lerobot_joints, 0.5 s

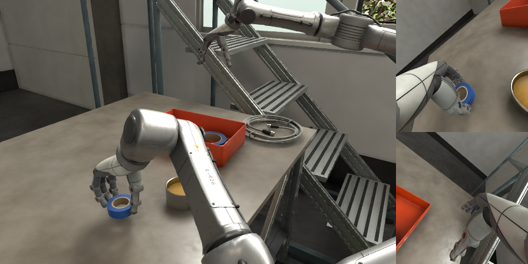R joints 90 43 -68 57 72 -69 35, 883 -248 241, 0 0 -100, 100 0 0, 104, tips 9 -10 133, 25 112 135, 7 113 135, -11 113 131. L joints 43 48 -27 94 42 -79 34, 751 358 48, 0 0 -100, -100 0 0, 53, tips 13 -16 134, 25 -84 135, 6 -87 135, -12 -80 132. Torso joints 525. Camera 310 720 470, 50 -76 -42, -83 -56 0
{"right_j1.pos": 90.3, "right_j2.pos": 43.0, "right_j3.pos": -67.9, "right_j4.pos": 57.1, "right_j5.pos": 72.2, "right_j6.pos": -68.6, "right_j7.pos": 35.2, "right_grip.pos": 100, "right_thumb_x.pos": 8.8, "right_thumb_y.pos": -10.0, "right_thumb_z.pos": 133.1, "right_index_x.pos": 24.9, "right_index_y.pos": 112.3, "right_index_z.pos": 134.9, "right_middle_x.pos": 6.5, "right_middle_y.pos": 112.7, "right_middle_z.pos": 135.3, "right_ring_x.pos": -11.4, "right_ring_y.pos": 113.1, "right_ring_z.pos": 131.3, "left_j1.pos": 43.1, "left_j2.pos": 47.9, "left_j3.pos": -27.0, "left_j4.pos": 94.0, "left_j5.pos": 41.7, "left_j6.pos": -78.6, "left_j7.pos": 34.2, "left_grip.pos": 51, "left_thumb_x.pos": 12.9, "left_thumb_y.pos": -15.8, "left_thumb_z.pos": 133.9, "left_index_x.pos": 25.1, "left_index_y.pos": -83.5, "left_index_z.pos": 135.3, "left_middle_x.pos": 6.5, "left_middle_y.pos": -86.7, "left_middle_z.pos": 135.4, "left_ring_x.pos": -11.8, "left_ring_y.pos": -79.7, "left_ring_z.pos": 131.5, "t1.pos": 524.8}

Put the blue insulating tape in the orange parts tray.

{"right_j1.pos": 90.3, "right_j2.pos": 43.0, "right_j3.pos": -67.9, "right_j4.pos": 57.1, "right_j5.pos": 72.1, "right_j6.pos": -68.6, "right_j7.pos": 35.2, "right_grip.pos": 100, "right_thumb_x.pos": 8.8, "right_thumb_y.pos": -9.9, "right_thumb_z.pos": 133.1, "right_index_x.pos": 24.9, "right_index_y.pos": 112.2, "right_index_z.pos": 134.9, "right_middle_x.pos": 6.5, "right_middle_y.pos": 112.7, "right_middle_z.pos": 135.4, "right_ring_x.pos": -11.4, "right_ring_y.pos": 113.0, "right_ring_z.pos": 131.4, "left_j1.pos": 54.4, "left_j2.pos": 40.3, "left_j3.pos": -31.4, "left_j4.pos": 90.3, "left_j5.pos": 39.4, "left_j6.pos": -85.9, "left_j7.pos": 39.3, "left_grip.pos": 37, "left_thumb_x.pos": 15.0, "left_thumb_y.pos": -45.2, "left_thumb_z.pos": 127.7, "left_index_x.pos": 23.2, "left_index_y.pos": -66.3, "left_index_z.pos": 132.3, "left_middle_x.pos": 6.4, "left_middle_y.pos": -75.5, "left_middle_z.pos": 133.3, "left_ring_x.pos": -11.7, "left_ring_y.pos": -75.8, "left_ring_z.pos": 130.7, "t1.pos": 524.9}
